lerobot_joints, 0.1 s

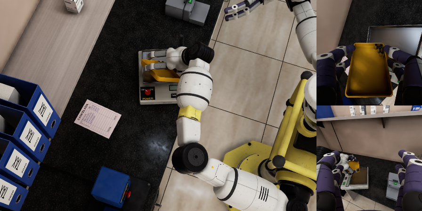R joints 65 57 -2 130 -104 85 -59, 628 -406 514, 88 42 -22, 42 -91 -3, 202, tips 29 -117 235, 29 116 235, -29 116 235, -29 -116 235. L joints 112 5 -93 84 -103 83 -70, 818 -99 199, 58 -3 -82, -72 -50 -49, 98, tips 29 62 234, 29 -62 234, -29 -79 234, -29 79 235. Torso joints 508. Camera 480 778 2077, 13 -33 -93, -92 -40 1
{"right_j1.pos": 65.1, "right_j2.pos": 57.0, "right_j3.pos": -2.2, "right_j4.pos": 129.6, "right_j5.pos": -103.9, "right_j6.pos": 85.4, "right_j7.pos": -59.0, "right_grip.pos": 100, "right_thumb_x.pos": 29.5, "right_thumb_y.pos": -116.6, "right_thumb_z.pos": 234.6, "right_index_x.pos": 29.5, "right_index_y.pos": 116.4, "right_index_z.pos": 234.7, "right_middle_x.pos": -29.5, "right_middle_y.pos": 116.4, "right_middle_z.pos": 234.7, "right_ring_x.pos": -29.5, "right_ring_y.pos": -116.4, "right_ring_z.pos": 234.7, "left_j1.pos": 111.7, "left_j2.pos": 5.2, "left_j3.pos": -92.9, "left_j4.pos": 84.2, "left_j5.pos": -103.0, "left_j6.pos": 83.0, "left_j7.pos": -70.3, "left_grip.pos": 49, "left_thumb_x.pos": 29.5, "left_thumb_y.pos": 61.8, "left_thumb_z.pos": 234.4, "left_index_x.pos": 29.5, "left_index_y.pos": -61.7, "left_index_z.pos": 234.4, "left_middle_x.pos": -29.5, "left_middle_y.pos": -79.3, "left_middle_z.pos": 234.2, "left_ring_x.pos": -29.5, "left_ring_y.pos": 78.6, "left_ring_z.pos": 234.5, "t1.pos": 507.6}

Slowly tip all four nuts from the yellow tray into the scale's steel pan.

{"right_j1.pos": 65.0, "right_j2.pos": 57.1, "right_j3.pos": -2.0, "right_j4.pos": 129.6, "right_j5.pos": -103.8, "right_j6.pos": 85.3, "right_j7.pos": -59.1, "right_grip.pos": 100, "right_thumb_x.pos": 29.5, "right_thumb_y.pos": -116.6, "right_thumb_z.pos": 234.7, "right_index_x.pos": 29.5, "right_index_y.pos": 116.3, "right_index_z.pos": 234.7, "right_middle_x.pos": -29.5, "right_middle_y.pos": 116.3, "right_middle_z.pos": 234.7, "right_ring_x.pos": -29.5, "right_ring_y.pos": -116.3, "right_ring_z.pos": 234.7, "left_j1.pos": 112.1, "left_j2.pos": 4.5, "left_j3.pos": -93.2, "left_j4.pos": 82.4, "left_j5.pos": -102.2, "left_j6.pos": 82.5, "left_j7.pos": -79.2, "left_grip.pos": 48, "left_thumb_x.pos": 29.5, "left_thumb_y.pos": 61.3, "left_thumb_z.pos": 234.4, "left_index_x.pos": 29.5, "left_index_y.pos": -61.3, "left_index_z.pos": 234.2, "left_middle_x.pos": -29.5, "left_middle_y.pos": -12.5, "left_middle_z.pos": 222.1, "left_ring_x.pos": -29.5, "left_ring_y.pos": 12.5, "left_ring_z.pos": 222.5, "t1.pos": 507.7}
